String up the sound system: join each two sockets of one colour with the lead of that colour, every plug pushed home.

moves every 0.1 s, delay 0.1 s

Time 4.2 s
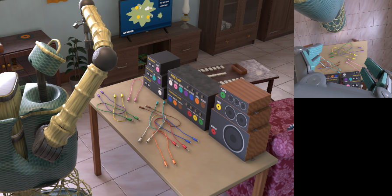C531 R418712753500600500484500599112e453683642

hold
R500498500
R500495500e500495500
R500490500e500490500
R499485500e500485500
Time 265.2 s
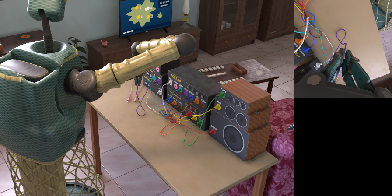C531 R491783772500600501403500523006e548680681

R555491463499527500500
R555494462499526499500
R555497462499524499500
R556500464499523499500
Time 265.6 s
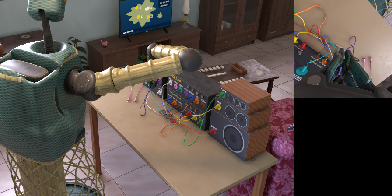C531 R515780756499600501419499559006e553687651

R556505466499521499500
R553512469499518499500
R545518477499514499500
R532523487499509499500
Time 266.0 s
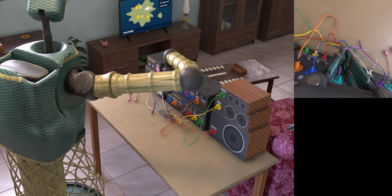C531 R538783743499600501440499580006e553700627

R521520497499505499500e502511498
R515509504e502503504
R508502505
R503499502
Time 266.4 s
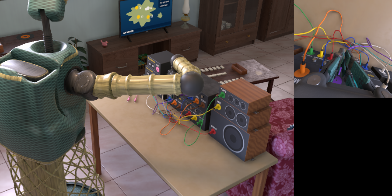C531 R547789742500600500445500583006e553705625

hold
R500500500
R499500501
hold
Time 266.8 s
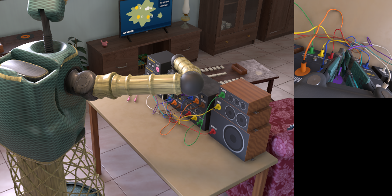C531 R548790742500600500445500583006e553704625

hold
hold
R500500503500501500500
R500500505500503500500
R500500504
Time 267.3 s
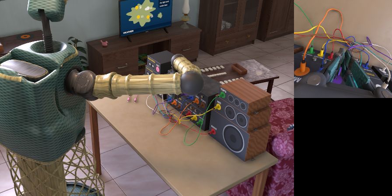C531 R548790742500600500445500584006e554704626

R501499502
R502499501
R502499501
R503499502
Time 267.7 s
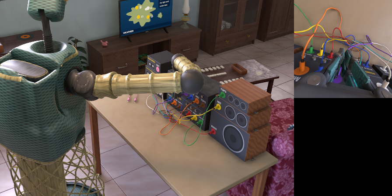C531 R548790744500600500447500585006e554703628

R504499503
hold
hold
R500500501
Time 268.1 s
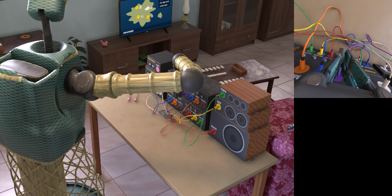C531 R549790744500600500447500585006e554703628

hold
R501500501
R503499503
R505499505
R507499506
R508499505
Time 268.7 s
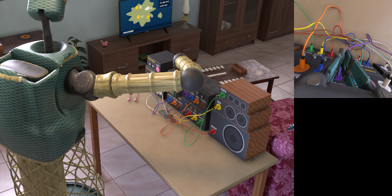C531 R550790745499600500447500585006e554702630

R507499505
hold
hold
R501500501
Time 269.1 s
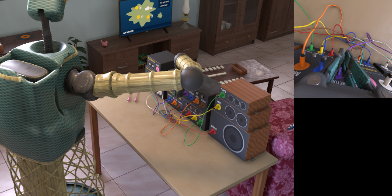C531 R552789746499600499447500585006e554701631

R498500500501500499524
R498499499
hold
R499499499
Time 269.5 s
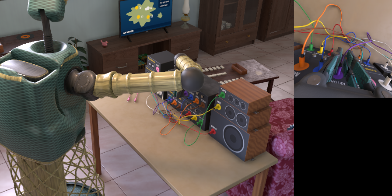C531 R551790746499600500447500585026e554702630

R498498500500501499500
R495487501500504499500
R489475504500508500500
R476469514500516500500
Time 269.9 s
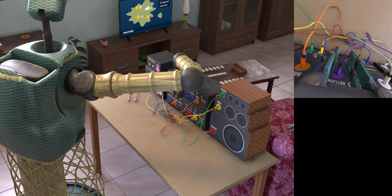C531 R551787746500600500449500586030e554701629

R463471526500524500500
R457484536500529500500
R456497540499532500500
R458506540500534500500
